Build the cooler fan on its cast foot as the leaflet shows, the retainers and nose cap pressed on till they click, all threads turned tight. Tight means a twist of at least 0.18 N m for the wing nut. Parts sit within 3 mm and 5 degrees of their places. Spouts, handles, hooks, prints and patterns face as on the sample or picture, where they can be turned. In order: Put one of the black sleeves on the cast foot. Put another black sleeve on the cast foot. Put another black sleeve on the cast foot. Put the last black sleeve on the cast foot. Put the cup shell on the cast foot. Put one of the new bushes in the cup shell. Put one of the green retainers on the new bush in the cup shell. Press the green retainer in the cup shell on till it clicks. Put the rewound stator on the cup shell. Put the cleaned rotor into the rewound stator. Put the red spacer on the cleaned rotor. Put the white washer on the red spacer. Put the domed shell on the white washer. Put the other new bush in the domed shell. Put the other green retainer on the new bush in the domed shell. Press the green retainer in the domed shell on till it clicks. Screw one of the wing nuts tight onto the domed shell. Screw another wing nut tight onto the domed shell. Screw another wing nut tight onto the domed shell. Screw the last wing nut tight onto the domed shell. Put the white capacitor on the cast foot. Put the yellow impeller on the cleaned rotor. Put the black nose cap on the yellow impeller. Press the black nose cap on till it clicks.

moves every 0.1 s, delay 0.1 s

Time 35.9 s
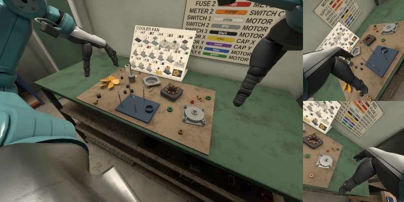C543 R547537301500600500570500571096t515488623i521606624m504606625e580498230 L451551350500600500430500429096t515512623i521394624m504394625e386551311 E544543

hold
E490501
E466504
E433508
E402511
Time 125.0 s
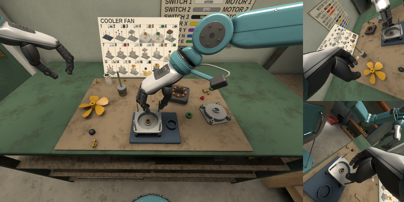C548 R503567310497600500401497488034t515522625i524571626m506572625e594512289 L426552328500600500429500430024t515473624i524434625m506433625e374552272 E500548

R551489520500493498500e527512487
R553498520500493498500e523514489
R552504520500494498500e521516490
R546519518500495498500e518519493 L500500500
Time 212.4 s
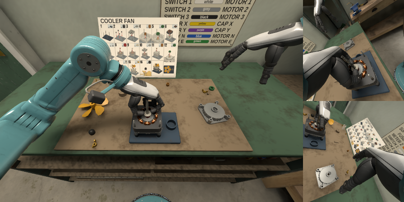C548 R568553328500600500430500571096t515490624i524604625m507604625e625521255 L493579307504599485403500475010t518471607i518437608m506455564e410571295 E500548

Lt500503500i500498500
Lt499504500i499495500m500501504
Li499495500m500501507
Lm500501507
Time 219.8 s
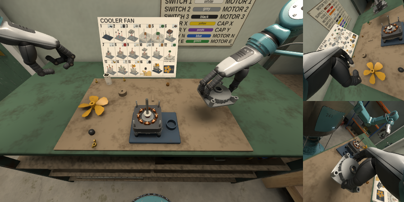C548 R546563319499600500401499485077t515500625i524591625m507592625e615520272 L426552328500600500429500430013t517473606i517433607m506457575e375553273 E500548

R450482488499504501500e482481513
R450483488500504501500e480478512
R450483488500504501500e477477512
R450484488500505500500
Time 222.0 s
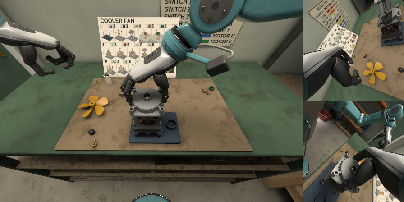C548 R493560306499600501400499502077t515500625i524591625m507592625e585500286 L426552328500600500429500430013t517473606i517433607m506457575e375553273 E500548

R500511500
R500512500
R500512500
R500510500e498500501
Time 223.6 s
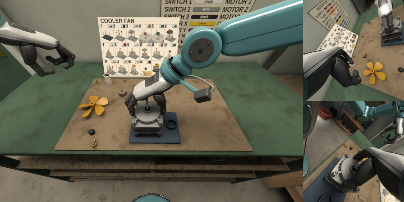C548 R493575306499600501400499502077t515500625i524591625m507592625e583504290 L426552328500600500429500430013t517473606i517433607m506457575e375553273 E500548

R500504500
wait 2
Rt500514501i499493501m500493500
Rt500499500i500500501m500499500
Ri500501500m500501500
Rt500499500i500501500m500501500
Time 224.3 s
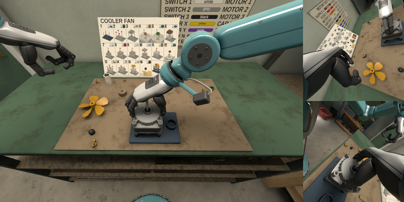C548 R493576306499600501400499502082t515497624i524593626m507594625e583504290 L426552328500600500429500430013t517473606i517433607m506457575e375553273 E500548

Rt500499500i500502499m500502500
R500501500t500498500i500503500m500503500
Rt500493499i500508500m500510500
hold
Rt500496500m500505500
Rt500501501
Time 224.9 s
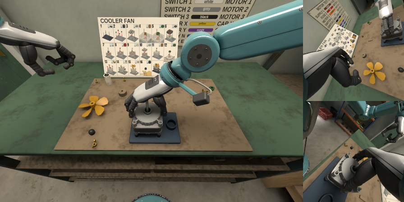C548 R493576306499600501400499502096t515491624i524601625m507603625e583504290 L426552328500600500429500430013t517473606i517433607m506457575e375553273 E500548

Rt500502501m500499500
hold
hold
R500491500e501494496
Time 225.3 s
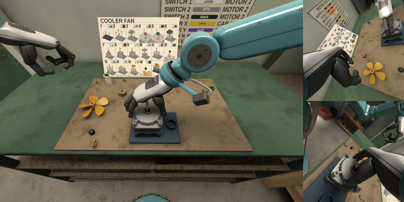C548 R493576306499600501400499502095t515492624i524602625m507602625e583504290 L426552328500600500429500430013t517473606i517433607m506457575e375553273 E500548

R500480500
R500466500
R501458502500501500500t500502500i500497500m500497500
R504459509500502500500t500508500i500491500m500492500e506490490
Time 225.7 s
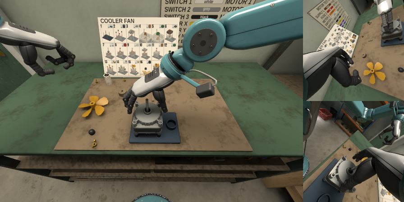C548 R493566306499600501400499502095t515492624i524601625m507602625e585501287 L426552328500600500429500430013t517473606i517433607m506457575e375553273 E500548

R508468518500505500500t500511500i500488500m500488500
R513491531500508501500t500511500i500489500m500488500
R517513542500511501500t500510500i500489500m500488500
R520525547499512500500t500511500i500489500m500488500e504516509 L500500501
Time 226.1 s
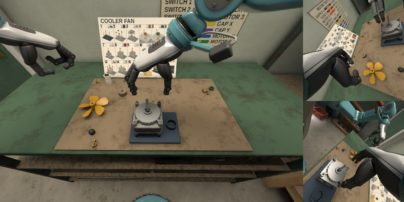C548 R497558316498600501401498511069t515504625i524588626m507589625e587502286 L426553328500600500429500430013t517473606i517433607m506457575e375553273 E500548

R520526548500512500500t500511500i500489500m500488500e501513508
R519526547501512500500t500510500i500488500m500488500
R520526547501513501500t500509500i500493500m500490500
R520526547500513500500t500509500i500494500m500495500
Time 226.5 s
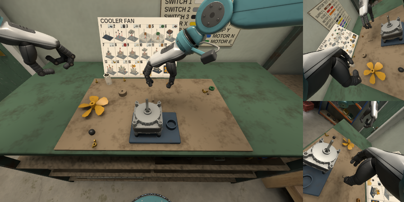C548 R505568335498600501404498528042t515517625i524573626m506574625e588509290 L426552328500600500429500430013t517473606i517433607m506457575e375553273 E500548

R520525547500513500500t500503499i499496499m500498499e494518512
R519525547501512500500t501517496i499488498m500490497e492518512
R519525547501512501500t500502500i500499500m500499500e492522512
R519524545501512501500t501512497i499495499m500495499e490523513
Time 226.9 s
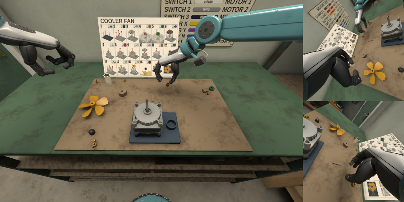C548 R514579355498600501411497545021t515529623i523564624m507566624e585518296 L426552328500600500429500430013t517473606i517433607m506457575e375553273 E500548

R517521540501511500500t500495502i500505501m500504502e488519511
R512515529501508500500t500495501
R507510519501505500500i501504501
R504505510m500501500
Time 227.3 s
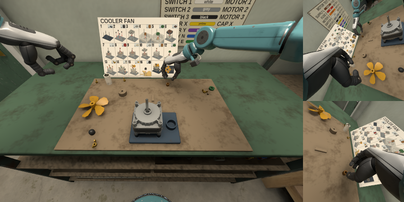C548 R520587370497600501418497557027t515527624i523568625m507568625e581525300 L426553328500600500429500430013t517473606i517433607m506457575e375553273 E500548

hold
R500500500500500500500
hold
hold
hold
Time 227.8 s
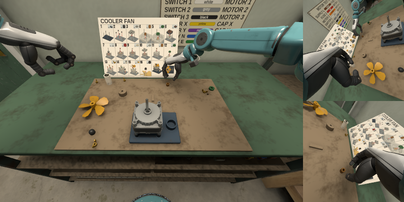C548 R521588371497600502418497557029t515525624i524569626m507569625e580526300 L426553328500600500429500430013t517473606i517433607m506457575e375553273 E500548

hold
R498505498
R496511496
R495515494
R495516494
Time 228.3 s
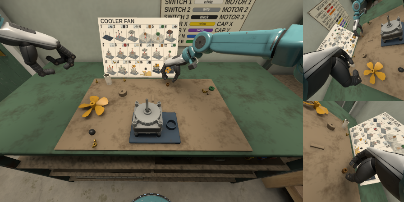C548 R519591370497600502418496557029t515525624i524569626m507569625e581527300 L426553328500600500429500430013t517473606i517433607m506457575e375553273 E500548

R497514496
R499511498
R500506500
hold
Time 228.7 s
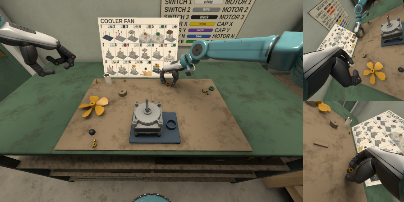C548 R519596369497600502418497558029t515525624i524569626m507569625e581529300 L426553328500600500429500430013t517473606i517433607m506457575e375553273 E500548

hold
Rt500503500i500497500m500497500
Rt500505500i500494500m500495500
Rt500505500m500495500
Rt500504500i500494500m500495500
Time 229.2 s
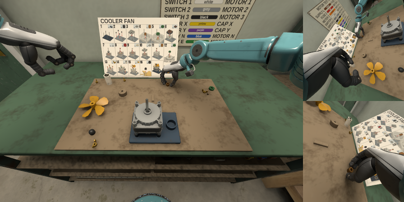C548 R519596369497600502418496557021t515529624i524564626m507564625e581529300 L426553328500600500429500430013t517473606i517433607m506457575e375553273 E500548

Rt500504500i500494500m500495500
Rt500504500i500494500m500495500
Rt500504500i500494500m500495500
Rt500499500i500499500m500495500
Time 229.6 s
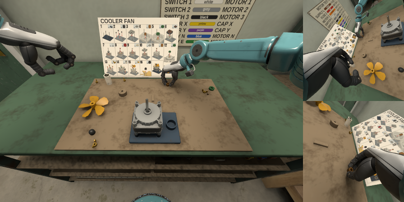C548 R518596369497600502418496557012t515532625i524558626m507559626e581529300 L426553328500600500429500430013t517473606i517433607m506457575e375553273 E500548

Rt500502499i499498499m500499499
Rt500507498i499496498m500498498
Rt501512497i499495498m500498498
Rt501509498i499496499
